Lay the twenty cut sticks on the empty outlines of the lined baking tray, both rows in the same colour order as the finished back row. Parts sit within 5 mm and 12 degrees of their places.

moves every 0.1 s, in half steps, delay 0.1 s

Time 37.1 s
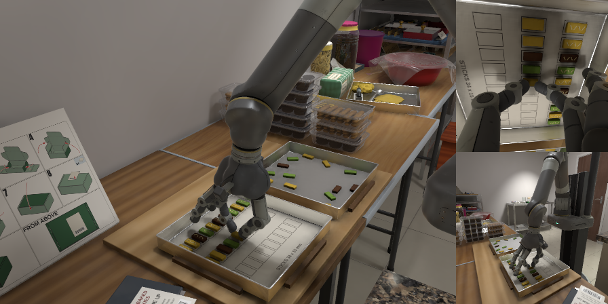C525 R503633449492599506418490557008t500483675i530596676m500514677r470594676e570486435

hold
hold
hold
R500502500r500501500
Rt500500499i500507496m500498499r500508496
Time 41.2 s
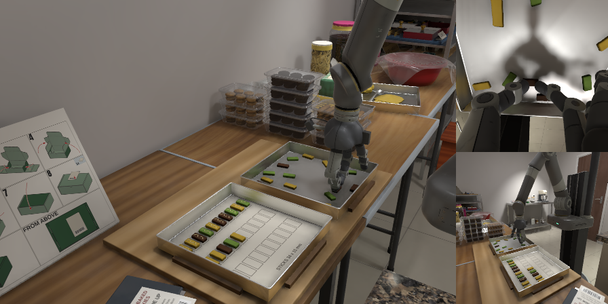C525 R569633503500600499556501583009t500483675i530612668m500515677r470614666e588478458

R500480500i500495503r500492505
Ri500493504r500492505
R500500500i500493504r500492505
hold
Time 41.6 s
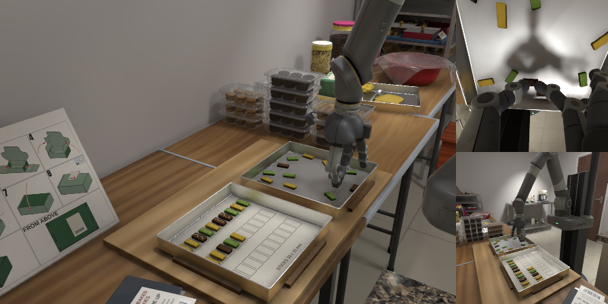C525 R569629503499600499556501583008t500483675i530603673m500514677r470605672e591476455

R498498499
R487486490500492500500i500497501
R470472478501482498500
R443460457503468499500
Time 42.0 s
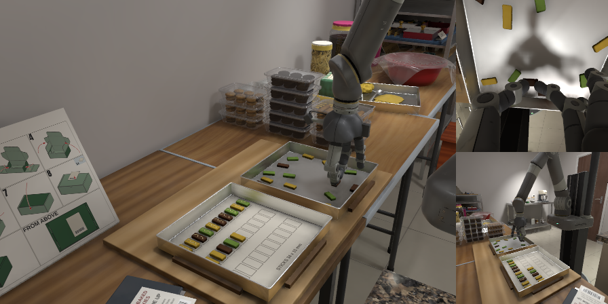C525 R567627501500600499552501585008t500483675i530598675m500514677r470600675e591475454

R416456438503452499500i500497501
R400468425503434497500
R394486418505420498500
R391498416506412501500
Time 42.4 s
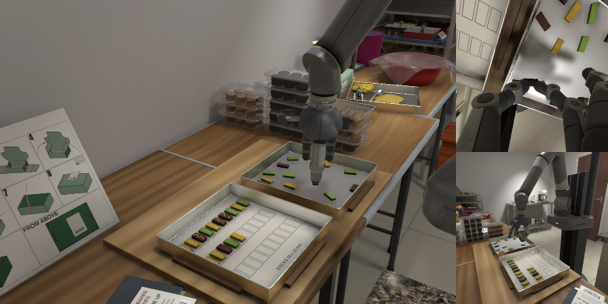C525 R548620487501600503513497599008t500483675i530595676m500514677r470600675e593473445

R391500416505410502500
R391500414505412502500
R393504415505416504500
R401516423503428503500
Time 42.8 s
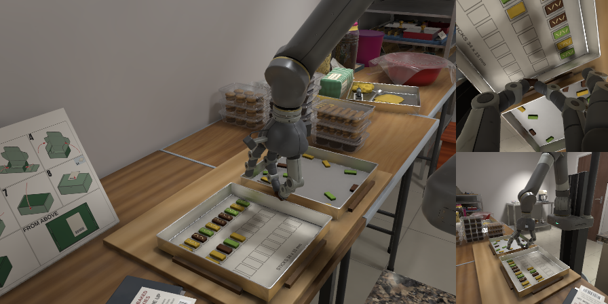C525 R524620468497600507448492585008t500483675i530595676m500514677r470600675e587475439

R412530432500442504500
R436544452500462504500
R460550471500478504500
R483540488
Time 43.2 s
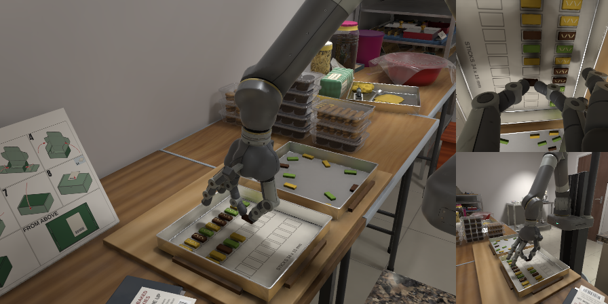C525 R507627455493600507420490559008t500483675i530595676m500514677r470600675e576482437

R496526498499498502500
R501516503
R501512503
R501506503
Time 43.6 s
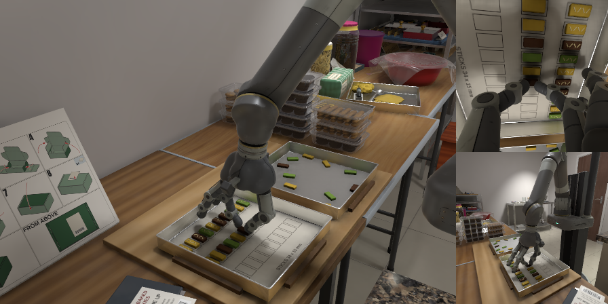C525 R506632454492599506418490557008t500483675i530595676m500514677r470600675e571485437

R502502501
hold
hold
R500502500
Rt500501499i500508496m500498499r500506496
